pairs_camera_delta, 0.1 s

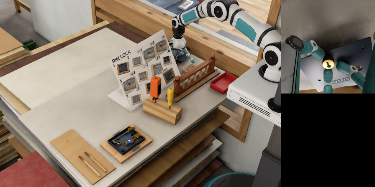R 223 -227 2255, 0 76 65, 32 -61 72, 31, tips 0 -24 132, 113 -37 129, 14 19 132, -14 19 132, -113 -37 129. Base. Camera 1303, 0 -77 -64

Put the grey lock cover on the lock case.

position x=+0 y=+1 z=+0 grip=-7 thumb thumb_x=+0 thumb_y=+4 thumb_z=+0 index index_x=+0 index_y=+0 index_z=+0 middle middle_x=-3 middle_y=-4 middle_z=+0 ring ring_x=+3 ring_y=-4 ring_z=+0 little little_x=+0 little_y=+0 little_z=+0 | base forward=+0 left=+0 turn_left=+0.0
